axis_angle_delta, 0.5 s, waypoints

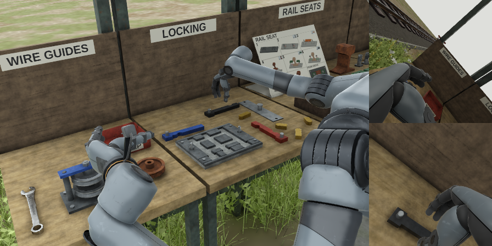R 789 -333 82, 1 0 -100, 97 -25 1, 43, tips 16 17 124, 26 77 125, 6 77 125, -13 40 67. L 455 386 309, 48 -87 -10, -87 -49 9, 96, tips 17 13 122, 29 -106 123, 6 -107 125, -18 -107 121. Base. Camera -128 744 663, 66 -61 -44, -70 -71 -6

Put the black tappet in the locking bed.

right position: 1.3 -1.6 -4.0; rotation: 0.32 -0.36 -0.87 0.4; gripper: 4.3; thumb: 0.0 0.0 0.0; index: 0.0 0.0 0.0; middle: 0.0 0.0 0.0; ring: 0.0 0.0 0.0
left position: 0.2 0.0 -0.1; rotation: 0.29 0.93 -0.24 0.1
base: 0.0 0.0 -0.1
